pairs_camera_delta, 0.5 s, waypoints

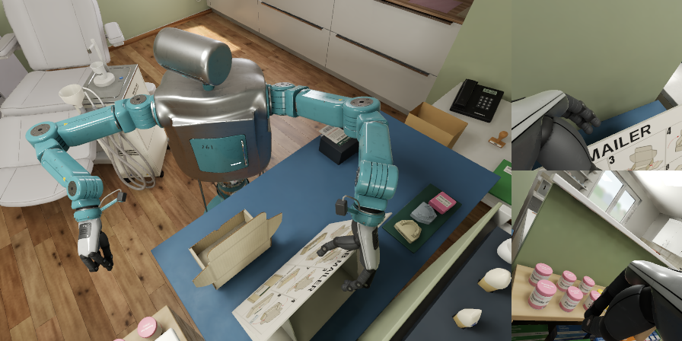R -404 261 796, 24 83 50, -1 52 -86, 0, tips 14 39 125, 18 50 125, 6 43 73. L 175 216 640, -57 59 58, -60 -78 20, 70, tips 15 -4 124, 21 -89 125, 4 -89 125. Base. Camera 898, -6 -63 -77

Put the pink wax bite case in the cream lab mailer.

R: thumb thumb_x=+1 thumb_y=+4 thumb_z=-1 index index_x=-1 index_y=+2 index_z=+0 middle middle_x=+0 middle_y=+0 middle_z=+0 | L: position x=+21 y=-25 z=-26 grip=+1 thumb thumb_x=+0 thumb_y=+0 thumb_z=+0 index index_x=+0 index_y=-1 index_z=+0 middle middle_x=+1 middle_y=+1 middle_z=+0
